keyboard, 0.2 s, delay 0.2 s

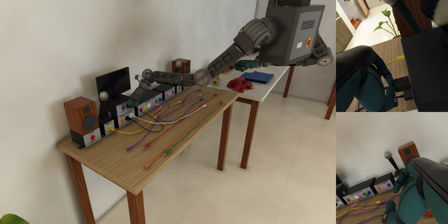R 485 478 1569, -74 44 -50, -62 -15 77, 9, tips 18 30 106, 18 64 108, 7 43 75, -10 40 66. L -226 613 1240, -27 96 1, 38 10 92, 0, tips 15 -37 107, 19 -53 109, 7 -45 63, -10 -43 56. Base. Camera 726, 0 46 89, 100 1 0

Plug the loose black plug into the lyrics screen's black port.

L> a1 r1 w2
